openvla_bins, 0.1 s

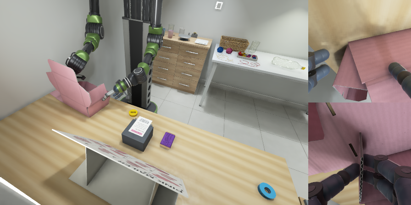R -539 -56 887, -32 87 39, 71 49 -51, 0, tips 0 -6 143, 12 9 147, -12 6 145. L -274 -31 874, -71 51 50, -46 21 -86, 79, tips 0 48 146, 12 -48 146, -12 -48 147. Base. Camera 619, 7 -76 -64

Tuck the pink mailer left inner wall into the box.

128 128 128 128 128 128 0 128 128 128 128 128 128 128 128 128 125 126 128 130 124 124 149 128 124 128 128 132 127 128 132 128 128 128 128
